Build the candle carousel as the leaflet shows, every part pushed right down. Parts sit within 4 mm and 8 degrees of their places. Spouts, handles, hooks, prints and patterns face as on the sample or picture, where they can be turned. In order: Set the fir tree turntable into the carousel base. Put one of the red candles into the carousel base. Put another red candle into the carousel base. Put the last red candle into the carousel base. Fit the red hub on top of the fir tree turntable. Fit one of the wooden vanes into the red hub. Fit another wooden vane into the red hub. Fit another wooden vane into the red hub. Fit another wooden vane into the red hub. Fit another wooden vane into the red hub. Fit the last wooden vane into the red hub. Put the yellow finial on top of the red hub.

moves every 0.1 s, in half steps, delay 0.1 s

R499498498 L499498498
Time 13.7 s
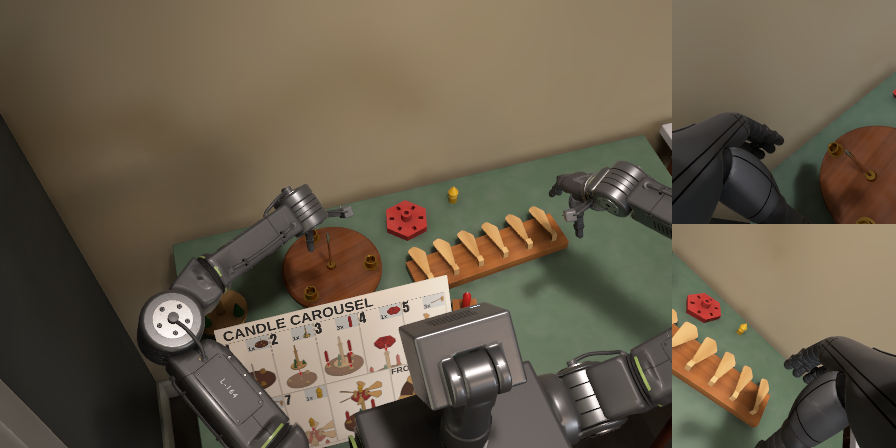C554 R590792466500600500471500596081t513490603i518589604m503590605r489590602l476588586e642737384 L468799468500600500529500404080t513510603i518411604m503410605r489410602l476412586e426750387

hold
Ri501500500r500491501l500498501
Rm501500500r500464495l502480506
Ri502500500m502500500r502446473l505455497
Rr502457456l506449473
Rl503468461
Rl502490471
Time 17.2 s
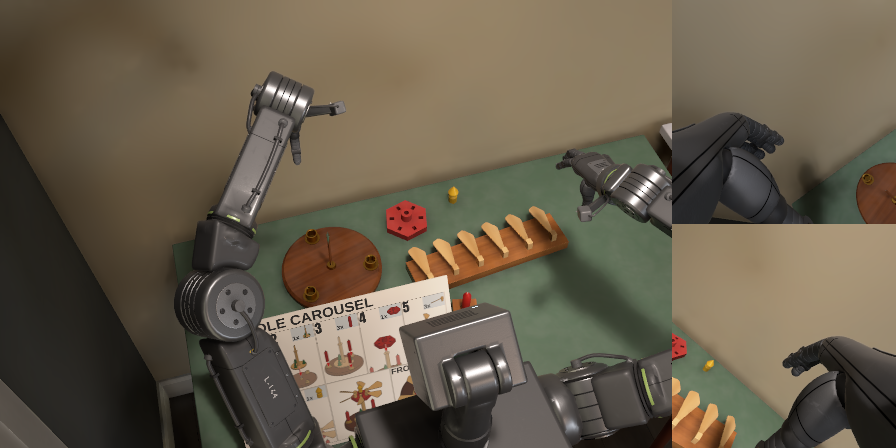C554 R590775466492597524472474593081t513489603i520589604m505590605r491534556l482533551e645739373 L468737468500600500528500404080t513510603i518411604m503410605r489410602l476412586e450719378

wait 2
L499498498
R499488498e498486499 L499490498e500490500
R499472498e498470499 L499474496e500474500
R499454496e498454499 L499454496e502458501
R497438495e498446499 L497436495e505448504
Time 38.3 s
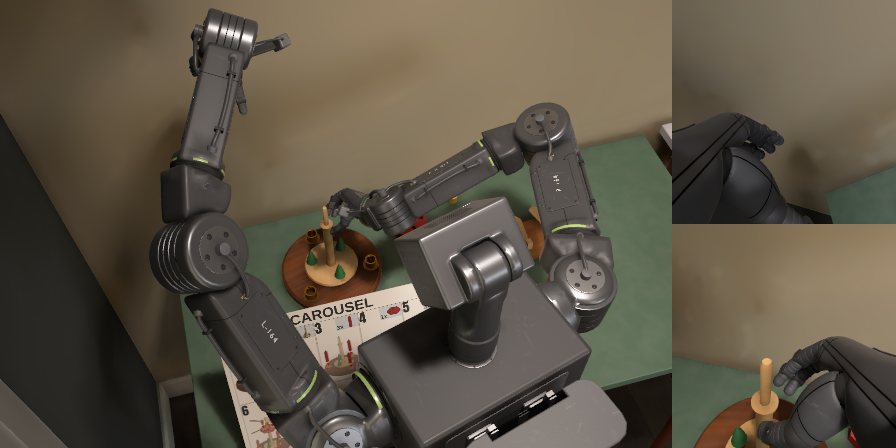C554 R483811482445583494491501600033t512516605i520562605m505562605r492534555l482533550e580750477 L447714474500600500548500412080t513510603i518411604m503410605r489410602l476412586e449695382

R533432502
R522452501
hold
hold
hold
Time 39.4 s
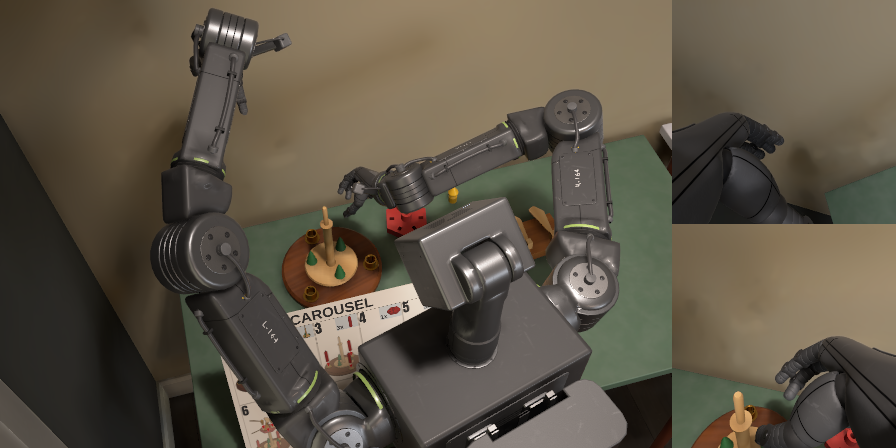C554 R488799482445583494490501600042t512506606i518575607m504547593r492534555l482533550e587745476 L447714474500600500548500412080t513510603i518411604m503410605r489410602l476412586e449695382

Rt500483497i495514497m501489473
Rt500491498m501499486
Rm501500493
hold
hold
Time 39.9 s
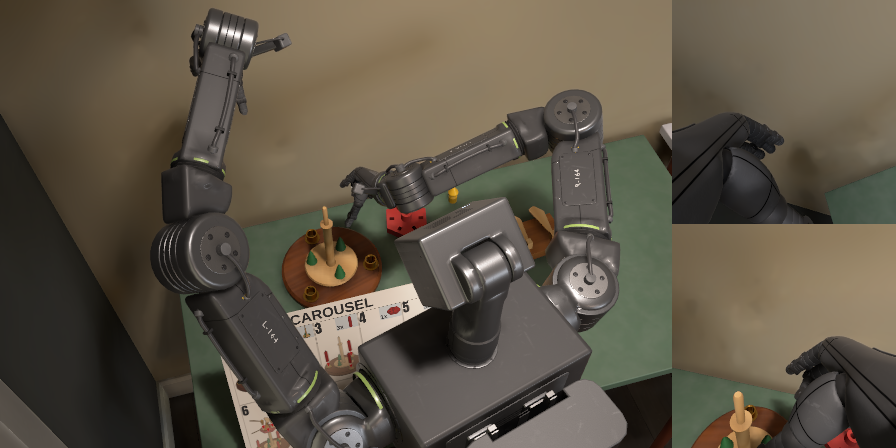C554 R488799482445583494490501600059t512489603i513585605m505537563r492534555l482533550e587745476 L447714474500600500548500412080t513510603i518411604m503410605r489410602l476412586e449695382

R511504492499494497500t500504501i500499500
R526510487500488496500t500512501i500493500e525496496
R551522473501472489500t500516501i500489500e551496489
R575532463504456484500t500514500e580496482
R592540452507438479500t500512500i500491499e599498474
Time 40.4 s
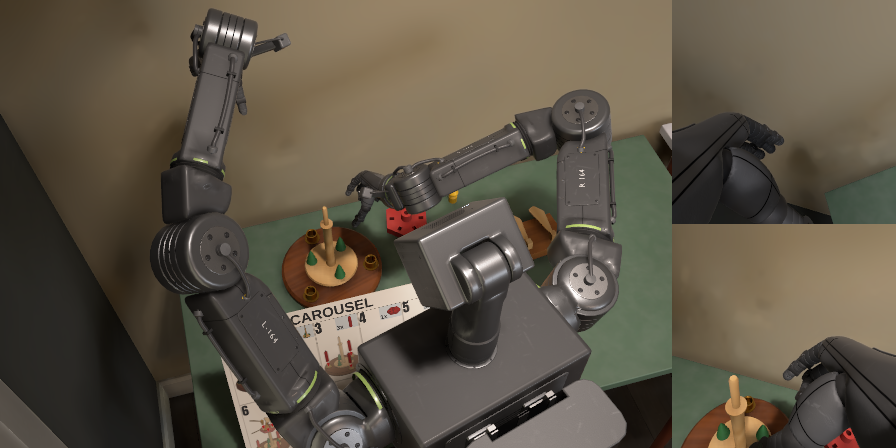C554 R494802479450586488479501598039t512504604i513574605m505537562r492534555l482533550e593745474 L447714474500600500548500412080t513510603i518411604m503410605r489410602l476412586e449696382

R602546447509424475500t500513500i500488500e605496466
R603546445513416475500t500506500i500488500e604500461
R601546446516414475500t500503500i500495500e596516459
R598544446520412477500t500502500i500497500e590530456
R596544445521412478500t500503500e587540454
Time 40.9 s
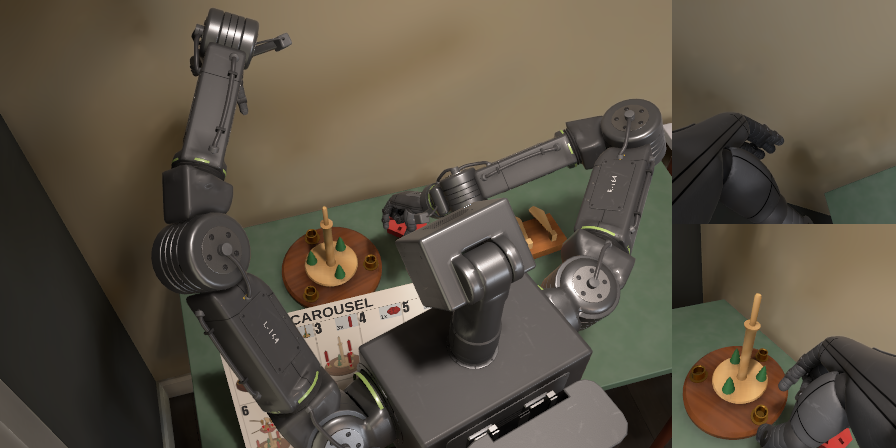C554 R515812469475594476432500573023t512514604i513562605m505537562r492534555l482533550e613747467 L447714474500600500548500412080t513510603i518411604m503410605r489410602l476412586e449696382

R596546445524410481500t501504500i500498500e580544450
R596548445527410485500i500495499e574544447
R596550445529410489500t500501500i500499500e573540442
R597554444530412491500e570534438
R593560446528418495500e560532440
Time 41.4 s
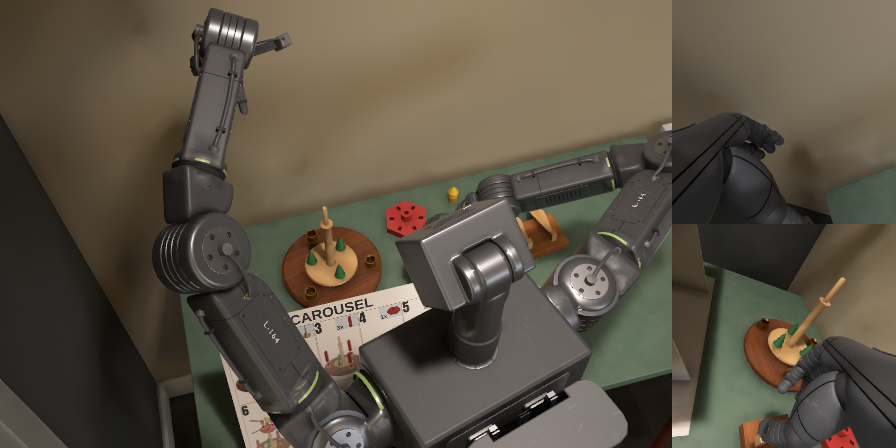C554 R534822459497599487403500523018t513518604i513560605m505537562r492534555l482533550e629755456 L447714474500600500548500412080t513510603i518411604m503410605r489410602l476412586e449696382

R584562450524428497500e551526444
R562556461519444499500e532520463
R541546475514460499500
R521530486
hold
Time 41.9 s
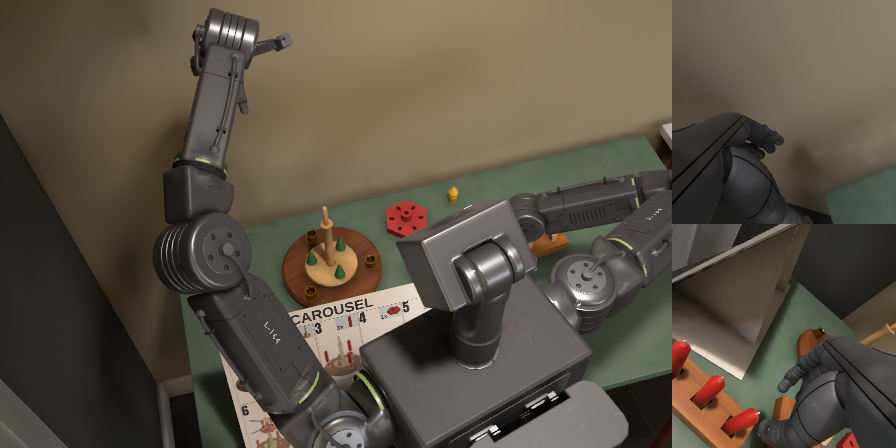C554 R547832453500600499401500486018t513518604i513560605m505537562r492534555l482533550e636759449 L447714474500600500548500412080t513510603i518411604m503410605r489410602l476412586e449696382

hold
hold
hold
R499512497
R497526496502500501500
R497542496
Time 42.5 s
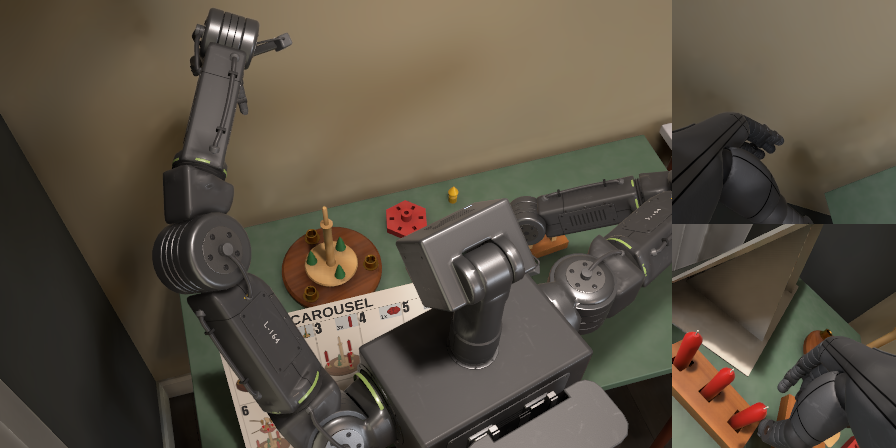C554 R547834453501600500401501484018t513518604i513560605m505537562r492534555l482533550e636759449 L447714474500600500548500412080t513510603i518411604m503410605r489410602l476412586e449696382

R497550496
R499548497
R499542497
R500528496
hold
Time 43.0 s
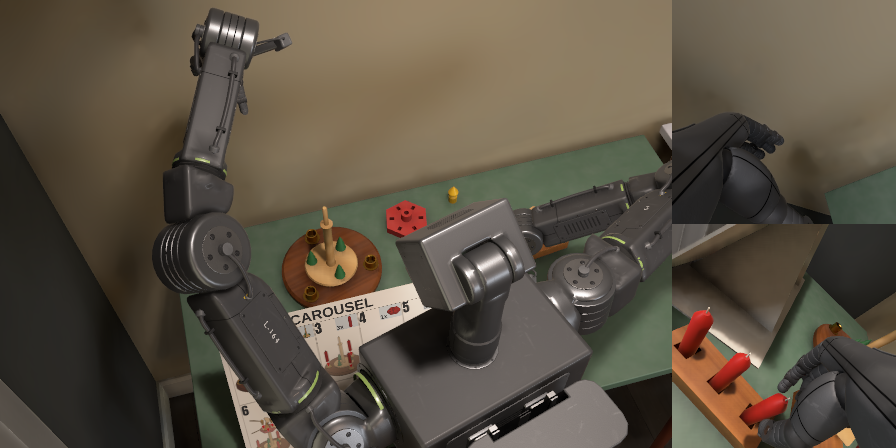C554 R547843453500600500401500484018t513518604i513560605m505537562r492534555l482533550e632761453 L447714474500600500548500412080t513510603i518411604m503410605r489410602l476412586e449696382

hold
Rt500502500i500497500
Rt500505500i500495500
hold
Rt500504500i500495500
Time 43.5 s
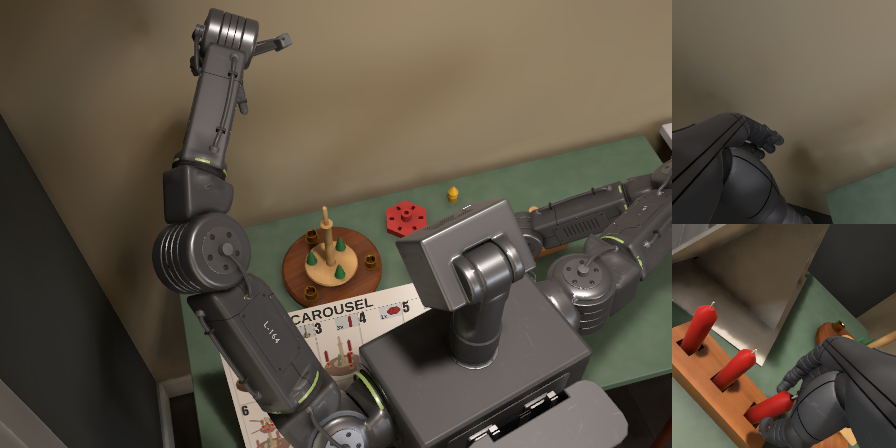C554 R547844452500600500401500484013t513521604i513556605m505537562r492534555l482533550e632761453 L447714474500600500548500412080t513510603i518411604m503410605r489410602l476412586e449696382

Rt500504500i500495500
Rt500504500i500495500
Rt500504500i501495500
Rt500501500i500497500
Rt500504499i501495498m500500499l500500499
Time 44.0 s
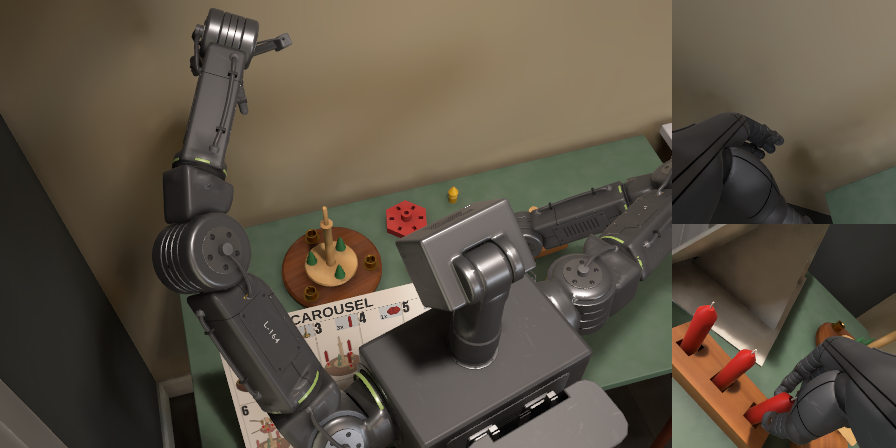C554 R547844452500600500401500484007t513525605i513551606m505537562r492534555l482533550e632761453 L447714474500600500548500412080t513510603i518411604m503410605r489410602l476412586e449696382

Rt501506498i501493497m500500497r500500497l500500498
R498496499t500509498i501492498l501500498
R498486499m500500497l501500498
R499476497m500500497r500500498l501500498
R499466497t501508498i501492497r500500498l500500498
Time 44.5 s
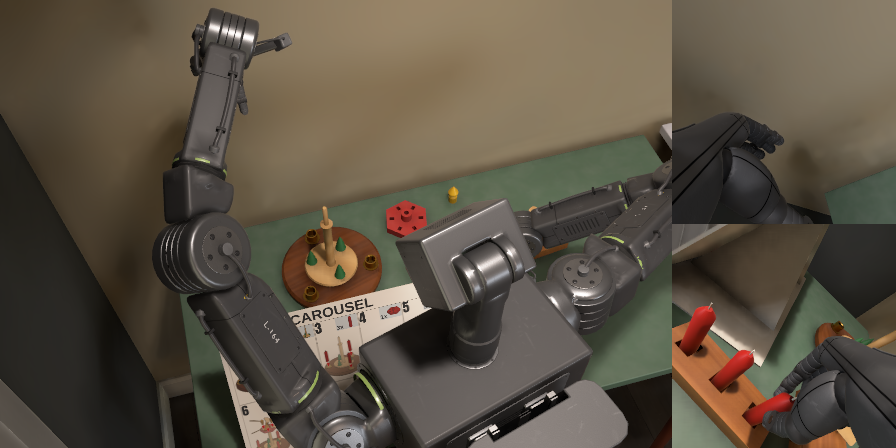C554 R547843453500600500401500484005t512526605i513551606m506537558r492534552l482533547e633761452 L447714474500600500548500412080t513510603i518411604m503410605r489410602l476412586e449696382

R501466498m500500497r500500498l500500498
R499472497r500500498
Rm500500498r500501498l500501498
hold
hold
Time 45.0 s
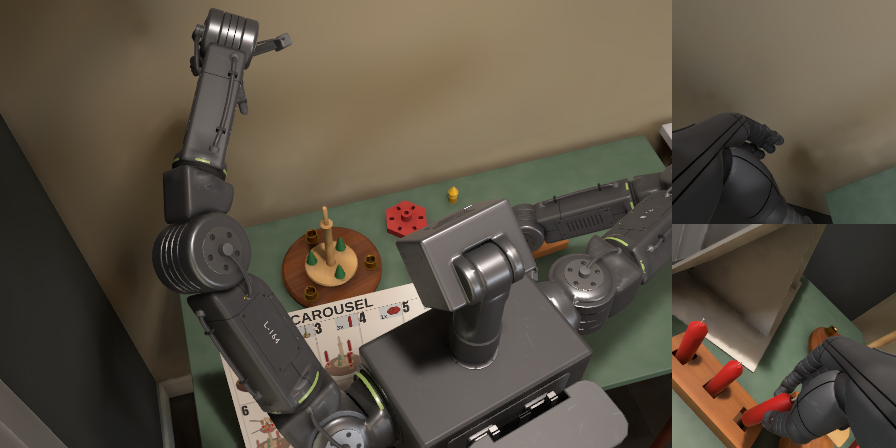C554 R547838453500600500401500484006t513526605i513550605m506537555r492535549l482534544e635760450 L447714474500600500548500412080t513510603i518411604m503410605r489410602l476412586e449696382

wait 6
R498486499t502512496i502488496m500501499r500501499l500501499
R496470498t502514495i502486495
R487442499500504500500m500500498r500501499
R475416500500506500500m500500499r500501499
R445396504500510500500m500500499
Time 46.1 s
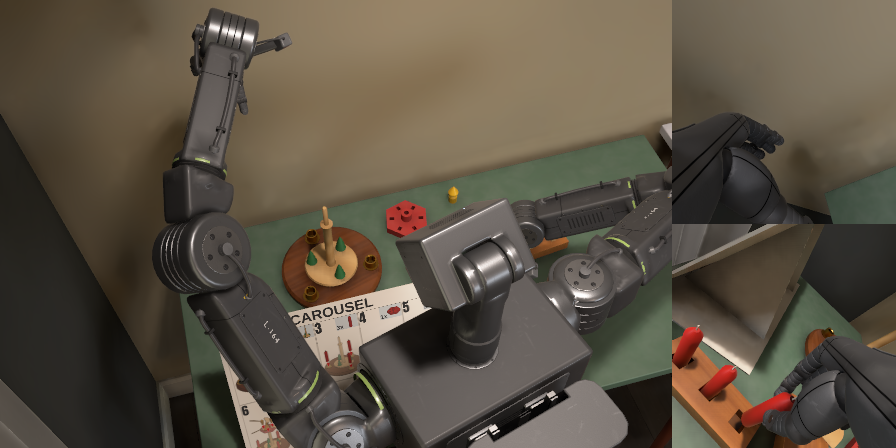C554 R546833453500600500401500485005t513526604i513550605m506538553r492536548l482535543e636759449 L447714474500600500548500412080t513510603i518411604m503410605r489410602l476412586e449696382

R416390508500514500500
R382406511500516500500
R359428516500518500500
R343454516499518502500
R334474516501518503500
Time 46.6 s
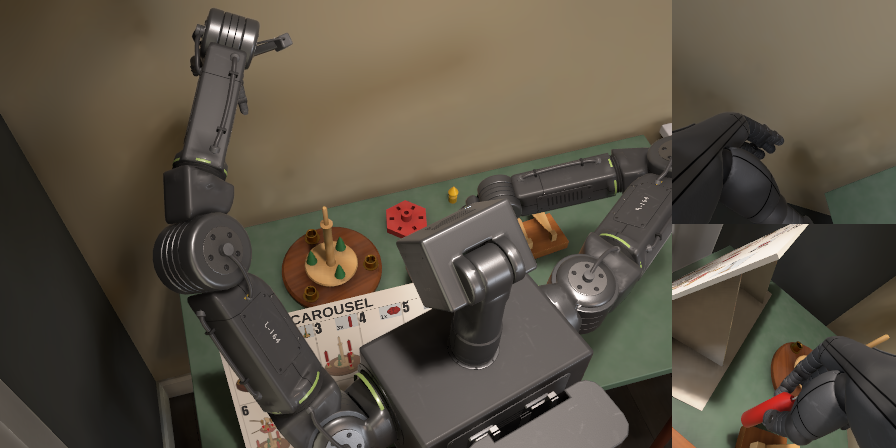C554 R527815456501600500400501495005t513526604i513550605m506538553r492536547l482535543e619754464 L447714474500600500548500412080t513510603i518411604m503410605r489410602l476412586e449696382

R332488515501518503500
R329496516501518503500
R329504516501518503500
R331514517501518503500e326512526
R336532517501518503500
